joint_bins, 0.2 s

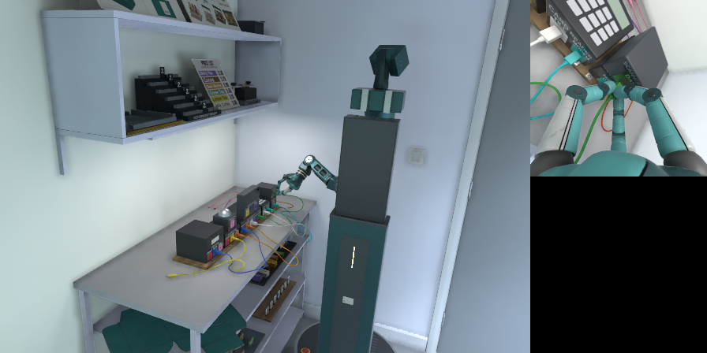R joints -59 19 92 45 -103 30, 226 497 964, 0 76 -65, 90 29 34, 5, tips 0 -14 152, 1 0 146, -15 9 152. Torso joints 755. Base. Camera -1652 -197 1671, 88 37 -30, 39 -92 4

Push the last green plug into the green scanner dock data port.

131 130 123 137 127 129 0 128 130 126 126 126 127 131 125 125 128 128 128 128
